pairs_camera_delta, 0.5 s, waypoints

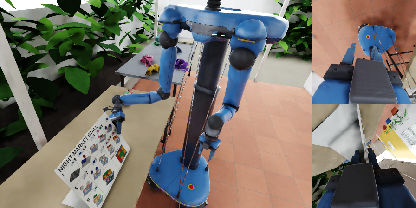R -243 175 1096, 6 89 -44, 87 -27 -42, 26. L 271 274 977, -5 83 55, -76 -39 52, 50. Base. Camera 898, 5 -83 -55

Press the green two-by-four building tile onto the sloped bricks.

R: position x=+0 y=+0 z=+0 rotation rx=-0.1 ry=+0.3 rz=-0.4 grip=-26 | L: position x=+0 y=+0 z=+0 | base forward=+0 left=+0 turn_left=+0.0
